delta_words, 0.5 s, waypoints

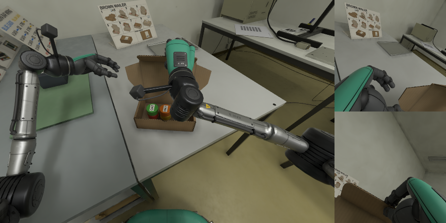R 9 193 398, -9 50 86, 3 -86 50, 0, tips 16 39 124, 25 51 126, 6 50 125, -9 41 57, -21 40 52. L -208 270 437, 82 56 9, 12 -2 -99, 35, tips 15 -22 124, 24 -71 125, 6 -72 125, -10 -40 66, -22 -39 60. Base. Head 0 34. Camera 1173, 0 76 65, 100 0 0

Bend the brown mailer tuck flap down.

R left 1 down 17 near 4 tipaway 5t506539476i491476487m498479487r499502499l500502499 L down 1 away 1 tipaway 0 open 1t500500500i500500500m500500499r500500500l500500500 B500500500
